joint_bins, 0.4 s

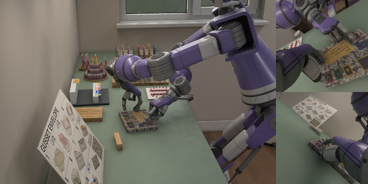R joints 80 8 -108 101 -12 -58 85, 378 198 -1, 26 27 -93, 67 64 38, 0, tips 33 78 94, 29 110 121, 5 40 64, -10 38 59. L joints 96 33 -86 72 102 -83 -110, 504 147 38, 18 7 -98, 80 57 19, 40, tips 15 -20 124, 24 -76 126, 6 -74 125, -10 -40 66. Torso joints 414. Base. Camera 132 1612 730, 21 -90 -37, -98 -22 -1

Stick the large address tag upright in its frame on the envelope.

128 128 128 128 128 128 128 0 128 128 128 128 128 128 128 128 128 128 128 128 129 128 128 128 128 127 129 107 128 128 128 127 130 128 128 128 128 128 128 128 128 128 128 128
